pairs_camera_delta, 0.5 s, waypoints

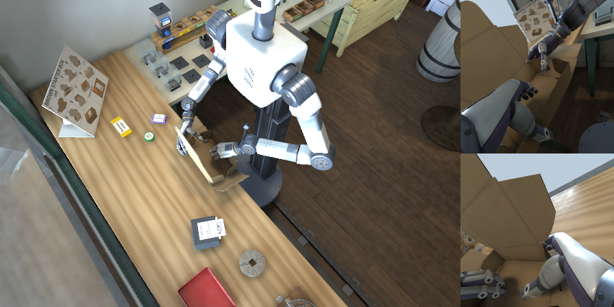R -189 -36 1628, 56 83 -1, -81 54 -21, 96, tips 15 -12 123, 20 93 127, 4 106 125, -13 107 122, -28 105 102. L -36 -2 1621, -14 34 93, 99 12 10, 87, tips 15 4 124, 21 -99 126, 4 -98 126, -12 -96 122, -27 -95 107. Base. Camera 2244, 2 -51 -86

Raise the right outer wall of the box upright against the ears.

R: position x=+0 y=+0 z=+0 rotation rx=+0.0 ry=+0.0 rz=+0.1 thumb thumb_x=+0 thumb_y=+1 thumb_z=+0 index index_x=+0 index_y=+3 index_z=-1 middle middle_x=+0 middle_y=+0 middle_z=+0 ring ring_x=+0 ring_y=+0 ring_z=+0 little little_x=+0 little_y=+0 little_z=+0 | L: position x=-30 y=-32 z=+22 rotation rx=+1.7 ry=+0.1 rz=-1.1 grip=+4 thumb thumb_x=+0 thumb_y=+3 thumb_z=+0 index index_x=+0 index_y=-1 index_z=+0 middle middle_x=+0 middle_y=-2 middle_z=+0 ring ring_x=+0 ring_y=-4 ring_z=+0 little little_x=-1 little_y=-4 little_z=-1 | base forward=+0 left=+0 turn_left=+0.0
